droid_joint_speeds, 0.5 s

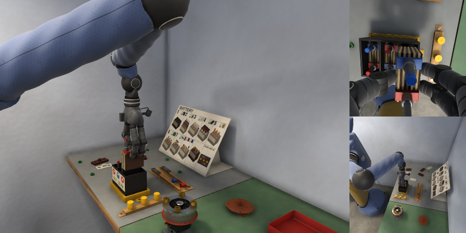R joints 132 50 -129 128 -72 18 -92, 592 -311 195, -2 -1 -100, -28 -96 1, 31, tips 0 -27 176, 15 27 178, -15 27 178. Torso joints 683. Base. Camera -54 -1042 558, 76 61 -23, 63 -78 1

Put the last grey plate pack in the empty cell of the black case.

[0.00, 0.00, -0.01, 0.00, 0.00, -0.01, -0.01, 0.89, 0.000, 0.000, 0.000, 0.000, 0.000, 0.000, 0.000, 0.000, 0.000, -0.003, 0.000, 0.000, 0.000]
